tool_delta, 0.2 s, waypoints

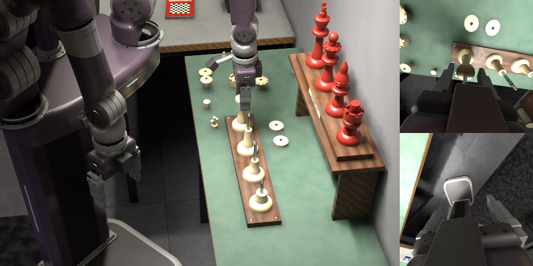R -197 961 910, 0 100 0, -64 0 -77, 94. L 96 1041 1315, 0 100 0, 8 0 -100, 57. Base. Camera 1163, -1 66 75, 100 2 0

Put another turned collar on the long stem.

R500500500 L500500493500500500500 B500500500
